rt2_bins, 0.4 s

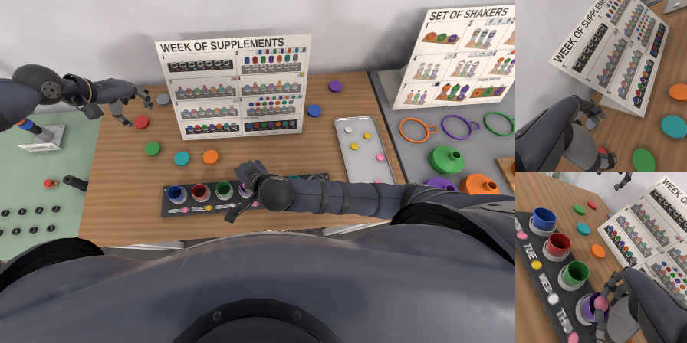R 306 6 46, 0 0 -100, 89 46 0, 11, tips 17 29 107, 18 64 108, 6 44 65, -10 42 58, -22 41 53. L 520 300 153, 0 0 -100, -77 64 0, 58, tips 15 -10 124, 24 -83 126, 6 -83 125, -10 -40 66, -21 -39 60. Base. Head -6 69. Camera 106 -5 674, 36 -4 -93, -10 -100 0

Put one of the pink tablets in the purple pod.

0 128 128 128 128 128 128 205 127 122 129 127 133 128 128 128 128 128 128 128 128 128 128 128 128 128 128 128 128 101 128 128 128 128 128 128 128 128 128 128 128 128 128 128 128 128 128 128 128 128
